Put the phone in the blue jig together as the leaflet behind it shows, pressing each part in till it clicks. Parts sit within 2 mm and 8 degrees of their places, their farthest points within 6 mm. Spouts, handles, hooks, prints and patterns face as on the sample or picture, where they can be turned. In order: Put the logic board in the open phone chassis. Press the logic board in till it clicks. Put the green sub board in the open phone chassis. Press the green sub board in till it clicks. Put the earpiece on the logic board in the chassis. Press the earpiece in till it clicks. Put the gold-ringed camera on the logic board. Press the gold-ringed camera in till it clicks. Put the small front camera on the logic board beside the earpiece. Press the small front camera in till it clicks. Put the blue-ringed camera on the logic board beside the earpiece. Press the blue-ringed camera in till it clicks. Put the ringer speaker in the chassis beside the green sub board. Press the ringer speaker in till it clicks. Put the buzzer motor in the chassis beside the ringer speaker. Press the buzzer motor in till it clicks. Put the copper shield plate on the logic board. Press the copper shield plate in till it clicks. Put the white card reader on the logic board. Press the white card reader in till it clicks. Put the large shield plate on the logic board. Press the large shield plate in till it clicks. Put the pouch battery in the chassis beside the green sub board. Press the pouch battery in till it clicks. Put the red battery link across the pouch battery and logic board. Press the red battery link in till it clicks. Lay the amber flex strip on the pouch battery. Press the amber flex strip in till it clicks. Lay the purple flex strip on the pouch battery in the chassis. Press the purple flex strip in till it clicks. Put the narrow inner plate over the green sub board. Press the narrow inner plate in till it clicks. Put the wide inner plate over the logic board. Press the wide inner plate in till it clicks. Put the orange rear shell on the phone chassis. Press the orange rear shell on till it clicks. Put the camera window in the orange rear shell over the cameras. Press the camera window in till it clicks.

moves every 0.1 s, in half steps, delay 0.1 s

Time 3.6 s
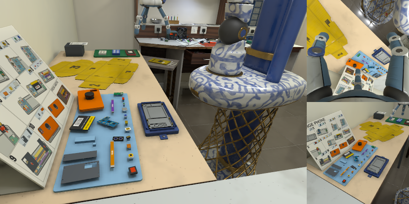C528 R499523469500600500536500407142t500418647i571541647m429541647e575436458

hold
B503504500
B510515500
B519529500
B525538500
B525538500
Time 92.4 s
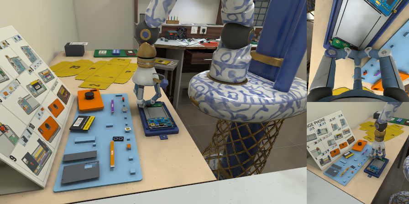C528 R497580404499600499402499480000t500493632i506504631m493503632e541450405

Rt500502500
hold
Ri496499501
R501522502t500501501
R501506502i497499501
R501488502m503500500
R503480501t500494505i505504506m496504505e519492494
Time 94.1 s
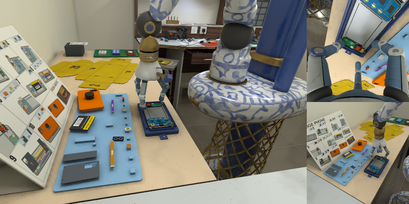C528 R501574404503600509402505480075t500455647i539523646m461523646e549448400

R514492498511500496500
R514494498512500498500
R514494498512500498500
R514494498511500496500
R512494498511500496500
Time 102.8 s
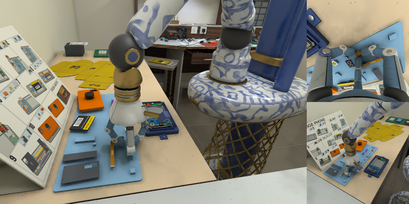C528 R488583351500600499425500433017t500483633i514508633m486508633e541466381

Rt500505500i495498500m504497500
hold
Rt500505500i495498500m504497500
Rt500505500i496497500m505498500
Rt500501499i497498498m503499498
Rt500502497i496497496m504497496
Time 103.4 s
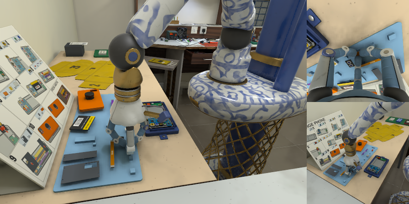C528 R488582351500600499425500433009t500488634i511506634m489507634e541466381

hold
Rt500502498i496498497
Rm504498497
Rt500501499i498499499m503499498
hold
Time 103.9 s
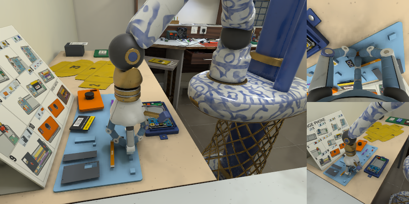C528 R488583351500600499425500433009t500487632i510506632m489506633e541466381

R500496500
R501488502
R512482511
R527482525
R548482545
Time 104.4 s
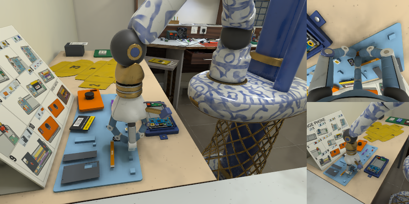C528 R490580352500600499425500433009t500487632i510506632m489506633e542464382

R572480565
R586482577
R592486582m503498498
R580492573t500502499m503498497
R563498557i497498498
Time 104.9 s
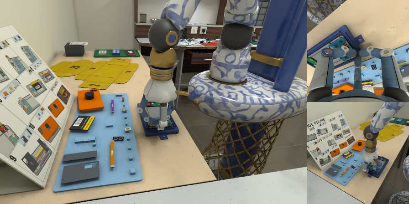C528 R510576370499600499425499433009t500487632i510506632m489506633e552450393

R539506536
R518512515i498499499m503498498
R505512503
hold
Rt500501499m502498498
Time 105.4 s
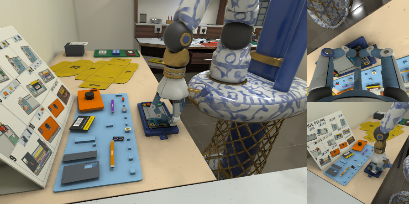C528 R517578376500600499426500433009t500487632i510506632m489506632e555447398

hold
R498500501
Ri499499499
hold
hold
R500506500500502500500
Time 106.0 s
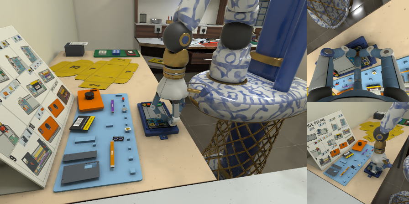C528 R517578376500600499425500433009t500487632i510506632m489506632e555447398

R497512499
R497512499500502500500
R500508500
Rt500501500i499500500m501499500
R500500500t500499500i501500500m499500500
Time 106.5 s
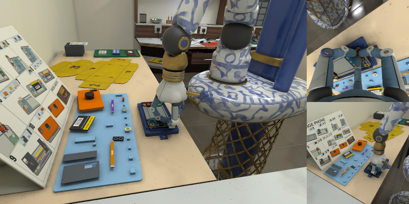C528 R517580376500600500424500434009t500487632i510506632m489506632e554448396

Rt500498500i501501500m499501500
Rt500497500i502501500m498501500
Rt500499500i503502500m498501500
hold
R500496500m499501500
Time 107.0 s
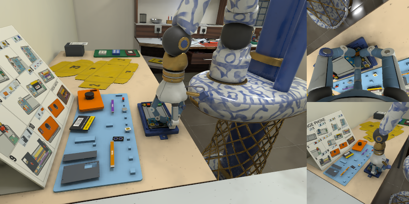C528 R517580376500600499425500434013t500485632i512507632m487507633e554448396

R500492500
Rt500499500
hold
hold
R500498500t500505500i496497500m504498500
R500496500
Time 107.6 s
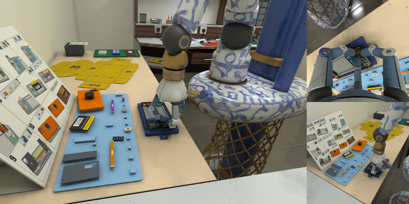C528 R517579376500600499425500434016t500484632i513508632m486508633e554448397

Ri496497500m504498500
Rt500504500i496498500m505497500
R499500503t500504500i496498500
Rt500504500i495498500m505497500
R501500502501500502500t500505501i496498500
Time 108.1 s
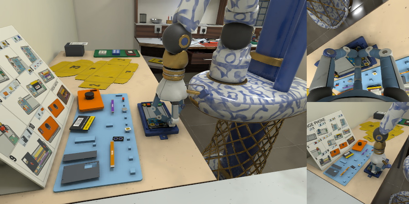C528 R517579376500600500425500434002t500491632i508504633m493504633e554447397

Rt500502498i496498497m504498497
R500502500t500503497i495497496m505497496
R498508501t500503497
R500510500i495497497
R500510500
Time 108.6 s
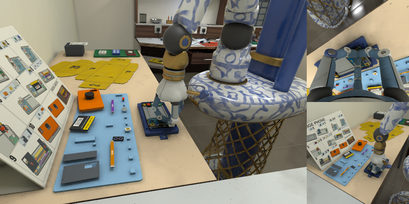C528 R516580376499600500425499434000t500493633i507504633m493503634e554448396

R501512502
R501514502
R501518502t500508495i489494492m512494492
R501522502t500513492i482490486m518491486
R503524501t500515490i480489483m520489483
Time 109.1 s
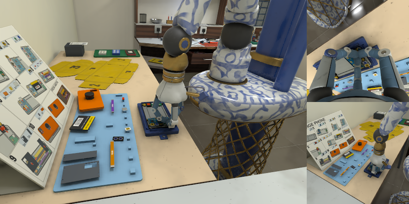C528 R516581376499600499425499434000t500493631i506503632m494503632e553448396

R501528502
hold
hold
hold
R500506500
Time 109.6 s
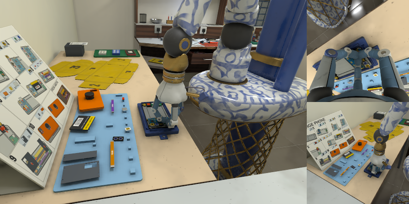C528 R516581376499600499425498434000t500494630i505504631m494503631e553448396

R500488500t500514492i482489485m519489485
R500480500t500507494i488493489m513493489
R498476501500504500500t500495499i501500497m499500497
R479480494500518500500t500487502i510506500m490506500e509498495
R459488490500534500500t500487503i511506501m489506501
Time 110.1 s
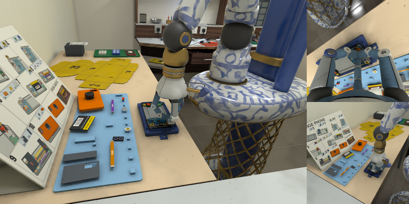C528 R516577376499600500423499436000t500491631i507504631m493504631e556447398

R433494482500552500500t500492501i509505502
R413498478500570500500
R403504475500578500500
R406508476500576500500
R422510481498564501500
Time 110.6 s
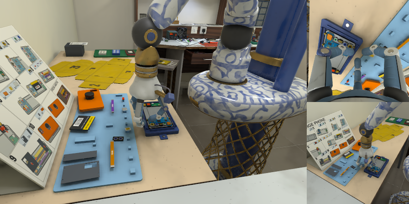C528 R495576371500600500401500488022t500481632i517509633m483509633e550454389

R443512487499546503500
R470514493499524503500
R491516497
hold
R501504502
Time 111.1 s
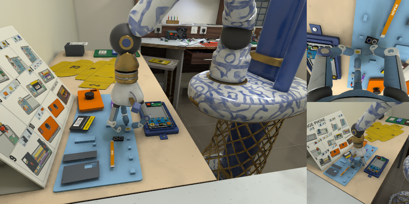C528 R485580369500600500401500517023t500481632i517509633m483509633e544462383

hold
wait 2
R502502499
R502504499
R502506499
R500508500
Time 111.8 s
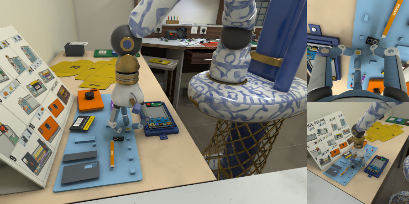C528 R486580369500600500401500516023t500481632i517509633m483509633e543462383

R500508500
R500508500
R500506500
hold
hold
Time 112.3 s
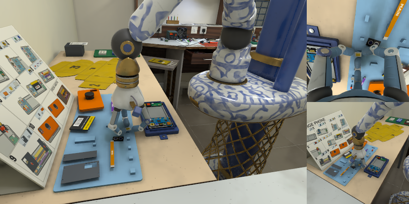C528 R486583369500600500401500516023t500481632i517509633m483509633e543463382

hold
Rt500505500i496498500m505498500
hold
Rt500505500i495497500m505498500
Rt500504500i495497500m505497500
Rt500499500i499499499m501499499
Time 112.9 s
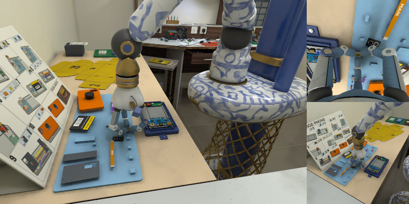C528 R486582369499600499401500516014t500486633i513508633m487508633e543463382

Rt500502498i496498497m504498497
Ri496498496m504498496
Ri497498497
Rt500502498i498498498m502498498
hold
